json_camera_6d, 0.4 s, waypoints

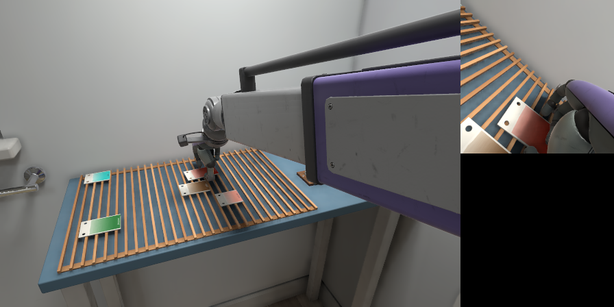R -70 53 756, 1 89 45, -39 -41 82, 25, tips 16 18 106, 16 78 105, 6 36 87, -8 31 78, -18 32 70. Base. Camera 396, -1 -89 -45
{"arm": {"position": [-0.070, 0.053, 0.756], "rotation": [-0.919, 0.185, -0.349, -0.395, -0.411, 0.822], "gripper": 0.025, "thumb": [0.016, 0.018, 0.106], "index": [0.016, 0.078, 0.105], "middle": [0.006, 0.036, 0.087], "ring": [-0.008, 0.031, 0.078], "little": [-0.018, 0.032, 0.070]}, "base": [0.000, 0.000, 0.000]}

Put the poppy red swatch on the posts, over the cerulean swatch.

{"arm": {"position": [-0.071, 0.055, 0.757], "rotation": [-0.918, 0.188, -0.349, -0.397, -0.415, 0.819], "gripper": 0.019, "thumb": [0.017, 0.022, 0.104], "index": [0.017, 0.073, 0.105], "middle": [0.007, 0.036, 0.086], "ring": [-0.008, 0.031, 0.078], "little": [-0.018, 0.032, 0.070]}, "base": [0.000, 0.000, 0.000]}
